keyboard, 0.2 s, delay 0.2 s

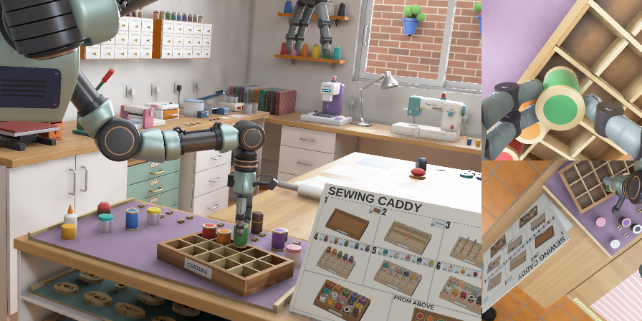R 147 22 1302, 0 100 0, -36 0 93, 126, tips 0 -75 146, 12 74 147, -12 74 147. L 38 486 1461, 1 100 0, -11 0 -99, 30, tips 0 24 145, 12 -23 146, -12 -23 147. Base. Camera 1436, 2 21 98, 100 -7 0

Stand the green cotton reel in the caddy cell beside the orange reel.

L> f12 x15
